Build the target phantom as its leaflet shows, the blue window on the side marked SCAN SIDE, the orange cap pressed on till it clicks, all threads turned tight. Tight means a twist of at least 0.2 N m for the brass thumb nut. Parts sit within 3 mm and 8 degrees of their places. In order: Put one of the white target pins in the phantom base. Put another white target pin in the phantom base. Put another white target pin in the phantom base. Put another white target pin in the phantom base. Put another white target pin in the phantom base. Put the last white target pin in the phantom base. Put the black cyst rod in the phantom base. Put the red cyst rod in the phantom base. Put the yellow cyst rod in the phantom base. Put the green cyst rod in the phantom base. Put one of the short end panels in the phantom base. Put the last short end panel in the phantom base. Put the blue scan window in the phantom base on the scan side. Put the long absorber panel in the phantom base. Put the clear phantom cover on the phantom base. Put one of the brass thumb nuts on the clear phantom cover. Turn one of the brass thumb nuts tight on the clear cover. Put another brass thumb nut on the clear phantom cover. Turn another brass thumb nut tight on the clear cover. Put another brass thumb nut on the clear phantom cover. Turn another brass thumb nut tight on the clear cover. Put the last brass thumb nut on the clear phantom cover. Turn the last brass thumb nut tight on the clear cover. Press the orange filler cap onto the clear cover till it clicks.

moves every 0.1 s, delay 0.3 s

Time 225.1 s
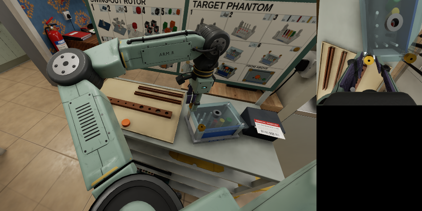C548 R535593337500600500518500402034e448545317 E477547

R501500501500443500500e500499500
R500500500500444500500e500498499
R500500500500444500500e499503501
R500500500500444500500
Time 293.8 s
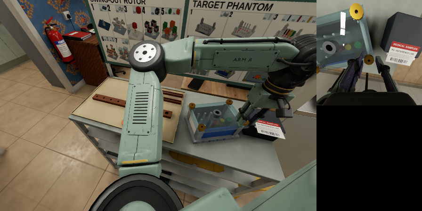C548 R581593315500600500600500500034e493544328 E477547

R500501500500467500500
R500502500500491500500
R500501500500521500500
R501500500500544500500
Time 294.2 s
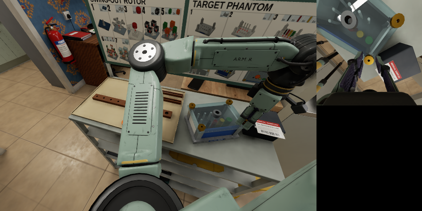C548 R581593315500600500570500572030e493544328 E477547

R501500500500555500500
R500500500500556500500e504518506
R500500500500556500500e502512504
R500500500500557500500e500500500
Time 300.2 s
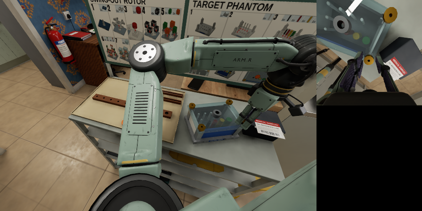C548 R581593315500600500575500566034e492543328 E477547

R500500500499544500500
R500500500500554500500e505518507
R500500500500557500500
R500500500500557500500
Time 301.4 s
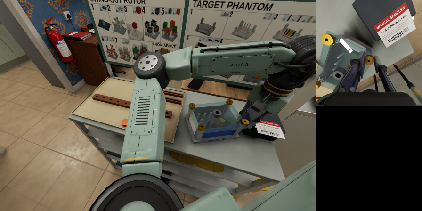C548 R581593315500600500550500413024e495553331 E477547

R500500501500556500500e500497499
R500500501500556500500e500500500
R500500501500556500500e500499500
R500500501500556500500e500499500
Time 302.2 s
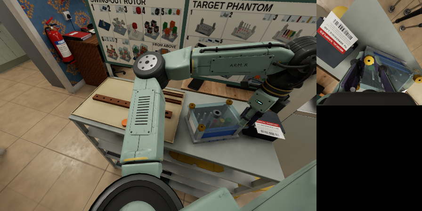C548 R581594315500600500405500468024e494554332 E477547

R501500501500556500500e500498499
R501500501500557500500e501501500
R501500501500556500500e500499500
R501500501500556500500e501502501
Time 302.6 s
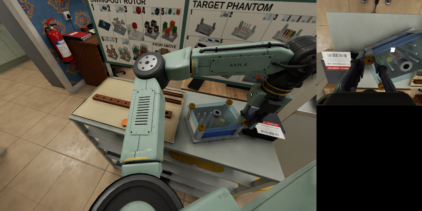C548 R581593315500600500412500548024e494553332 E477547

R501500500500553500500
R501500500500533500500
hold
R500500500500502500500
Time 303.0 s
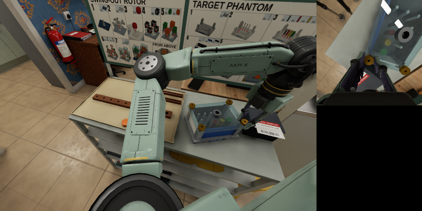C548 R581594315500600500474500597024e495555332 E477547

hold
hold
R500500500500500500510
R500499500500496500500e498496499
R500499500500477500500e496489497
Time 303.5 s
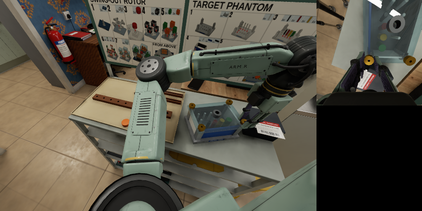C548 R581594315500600500486500599024e496557332 E477547

R500500500500458500500
R500500500500448500500e495484495
R500500500500446500500
R500499500500446500500e495482494
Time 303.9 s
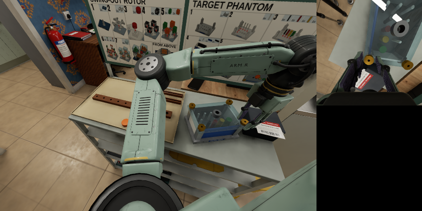C548 R581593315500600500456500590035e495553332 E477547

R500500500500447500500
R499500500500446500500
R500500499500446500500e498495498
R500500500501445500500
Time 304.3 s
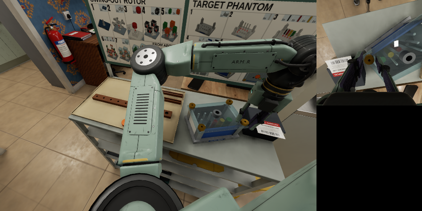C548 R581593315500600500405500531035e493546329 E477547

R500500500500446500500e500502501
R500500499500447500500
R500500500500446500500e501505502
R500500500500446500500
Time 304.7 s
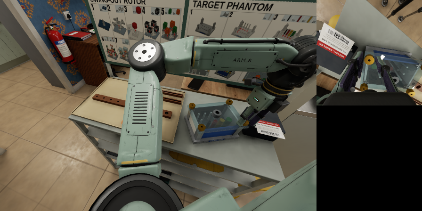C548 R581594315500600500407500462035e492544328 E477547

R501501500500447500500e500502501
R501500500500446500500
R501500499500446500500e501503501
R500500500500445500500
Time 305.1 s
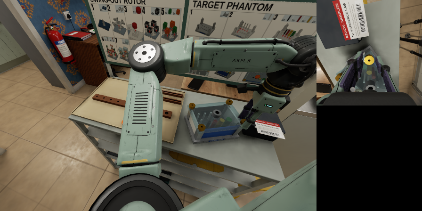C548 R581594315500600500461500408035e492544328 E477547

R500500500500446500500e500501500
R500500500500446500500e500500500
R500500500500446500500e501502501
R500500501500447500500e500501501
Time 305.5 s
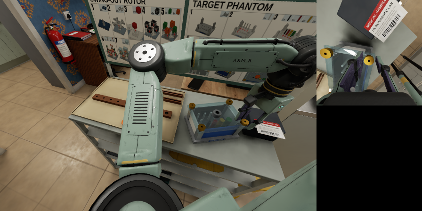C548 R581593315500600500548500412035e493544328 E477547

R500500500500445500500e500498499
R500500500500445500500e500501500
R500500500500446500500e500500500
R500500501500447500500e501503501
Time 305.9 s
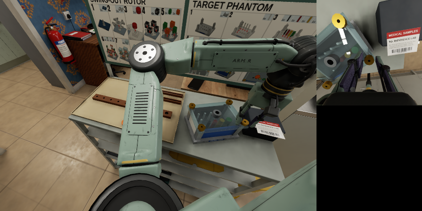C548 R581594315500600500596500473035e493544328 E477547

R500500500501450500500
R500501500500469500500
R500500500500488500500
hold
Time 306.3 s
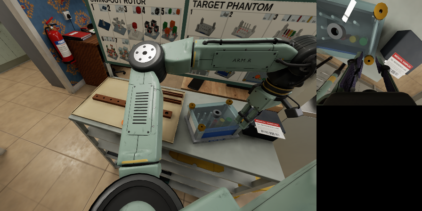C548 R581593315500600500591500541035e493544329 E477547

R500500500500500500475
hold
hold
hold
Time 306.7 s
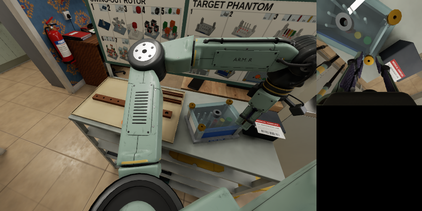C548 R581593315500600500582500557034e492543328 E477547

hold
hold
R500500501500504500500
R500500501500522500500
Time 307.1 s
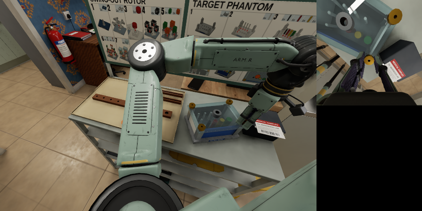C548 R581593315500600500582500557025e492543328 E477547

R500500501500542500500
R500500501500553500500e504517507
R500500501500555500500
R500500501500556500500
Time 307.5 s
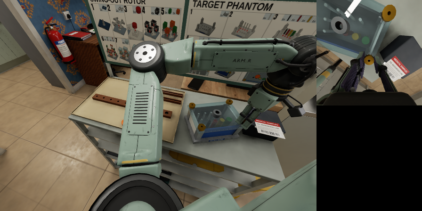C548 R581594315500600500596500529024e493547330 E477547

R500500501500554500500e503511503
R500500501500554500500e500498499
R500500501500555500500e500501500
R500500501500556500500e498497499
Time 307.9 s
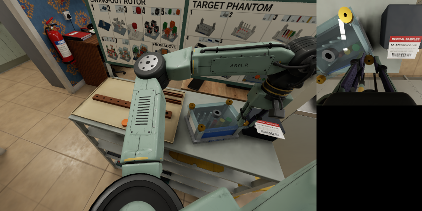C548 R581594315500600500588500452024e495554332 E477547

R500500501500555500500e499499500
R500500500500556499500e500503501
R500500500500556500500e499500500
R500500500500555500500e500501500
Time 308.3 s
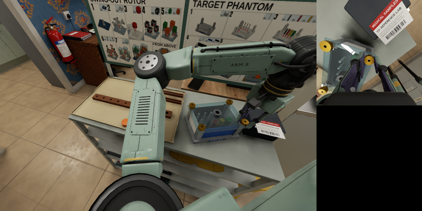C548 R581594315499600500527500404024e495553331 E477547

R500500501500554500500e499497499
R500500501500555500500e500499500
R500500500500554500500e501503501
R500500500500554500500e500499500
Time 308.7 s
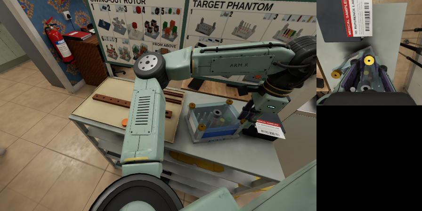C548 R581594315500600500448500415024e494553331 E477547

R500500500500555500500e500501500
R500500500500555500500e499497499
R500500500500552500500e499500500
R500500500500539500500
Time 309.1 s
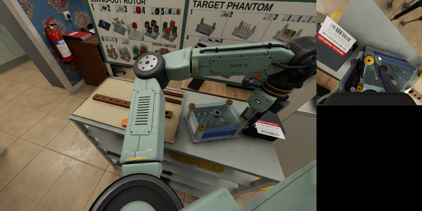C548 R581594315500600500405500468024e494553332 E477547

R500500500500527500500e502504501
R500500500500516501500
R499500500500510501500
R499500500500506500500
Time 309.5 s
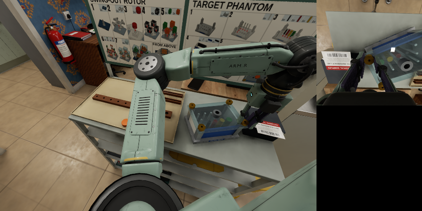C548 R581594315500600500407500536024e495554332 E477547

hold
hold
R500500499499522501500e498492498
R500500499500544501500e500497499
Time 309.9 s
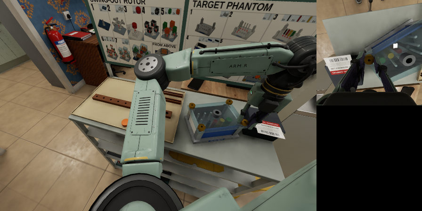C548 R581594316500600500410500544024e495555332 E477547

R500500499500553500500e500500500
R500500499500552500500e501497499
R501500499500541500500
R501500499500526500500
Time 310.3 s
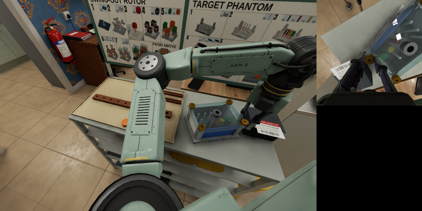C548 R581594315500600500442500581025e495553332 E477547

R500500499499516500500
R500500499499510500500
R500500499500505500500
Re499497499
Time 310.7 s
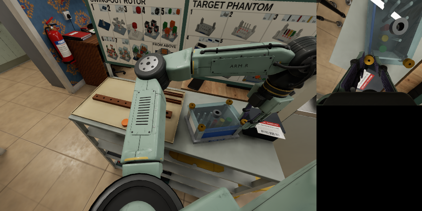C548 R581594315500600500480500598025e495554332 E477547

hold
hold
R499500499500500500512
hold
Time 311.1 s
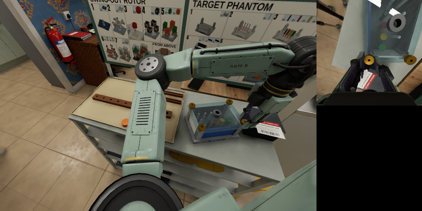C548 R581594315500600500487500599024e495554332 E477547

hold
hold
R500498500
R497492501500499500500
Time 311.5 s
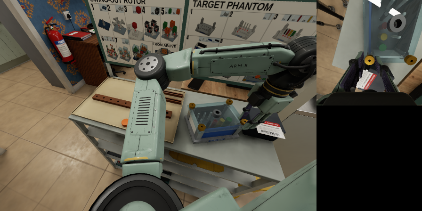C548 R581594315500600500487500599036e495554332 E477547

R491485501500497500500
R476480503500491500500
R461479505500486500515e462488495
R450482506500482500500e451490493
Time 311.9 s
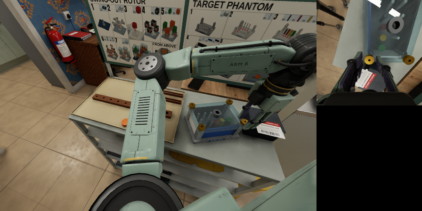C548 R579590315500600500485500599036e494553332 E477547

R446487507500481500500e447494490
R446493507499481501500e447499488
R444495507499480501500e445498483
R444496507499480501500e442488473
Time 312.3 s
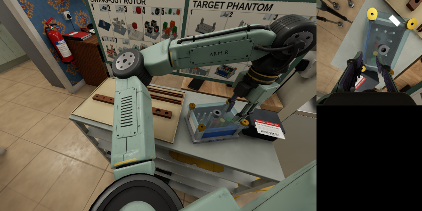C548 R561583318501600501462500593036e475550329 E477547

R444498507500480501500e443488468
R444499507500480501500e447497468
R445500507499480500500e451506469
R446500507499481500500e455506466
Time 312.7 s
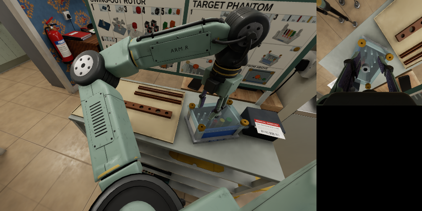C548 R537582321500600501437500578051e450547319 E477547

R444500507500480501500e455495455
R445501506500481501500e460494452
R446503506500481501500e465503457
R447505507500481501500e470501455
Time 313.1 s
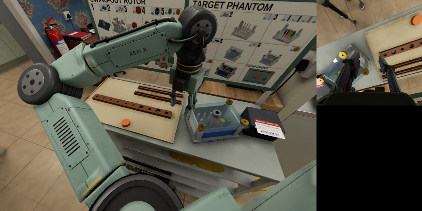C548 R513581324501600500417500556051e429548303 E477547

R445508507500480501500e473496449
R445511507500481501500e477501453
R448514506500482500500e481511462
R452522506500483500500e483514465
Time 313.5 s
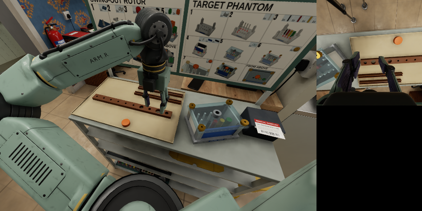C548 R493583326500600500406500534051e418548288 E477547

R456528506500484501500e489502464
R463536505500487501500e492503470
R472540504500490501500e491513479
R485535502501495500500e494517491
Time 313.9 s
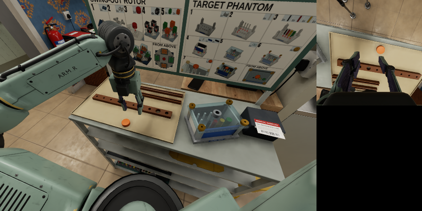C548 R469593330500600500400500505051e408552266 E477547

R494526501e496512495
R499515500
R500509500
R500505500
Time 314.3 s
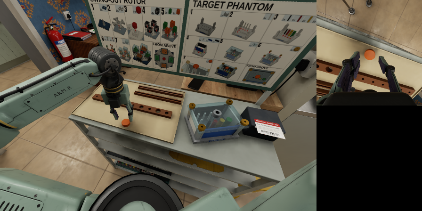C548 R461606331500600500400500496051e406556261 E477547

hold
R500501500
hold
R500500500
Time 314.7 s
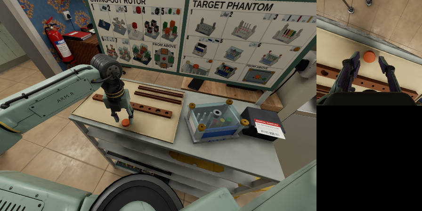C548 R461610331500600500400500496051e405558260 E477547

hold
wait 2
R500506502
R500511503
R500514502
